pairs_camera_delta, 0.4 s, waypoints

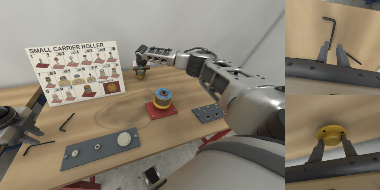R -15 -167 705, -7 27 96, -99 10 -10, 46. L -405 164 364, 0 72 70, -20 -68 70, 22. Base. Camera 420, 0 -71 -70

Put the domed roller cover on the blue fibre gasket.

R: position x=+25 y=+35 z=-96 rotation rx=+0.2 ry=+23.6 rz=+23.2 grip=-10 | L: position x=+0 y=+0 z=+0 | base forward=+0 left=+0 turn_left=+0.0
